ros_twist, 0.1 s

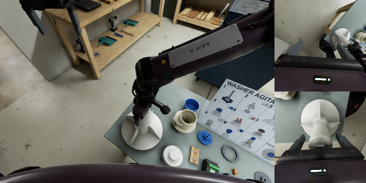R 385 -12 928, 0 0 -100, -87 49 0, 100. L 522 278 1242, 0 0 -100, 0 -100 0, 110. Base. Camera 129 5 1465, 58 3 -81, 5 -100 0

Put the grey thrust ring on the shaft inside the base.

right_twist: {linear: {x: -0.004, y: -0.001, z: 0.002}, angular: {x: 0.00, y: 0.00, z: 0.00}}
right_gripper: {position: 0.104}
left_twist: {linear: {x: 0.000, y: 0.000, z: 0.000}, angular: {x: 0.00, y: 0.00, z: 0.00}}
left_gripper: {position: 0.110}
cmd_vel: {linear: {x: 0.000, y: 0.000}, angular: {z: 0.00}}
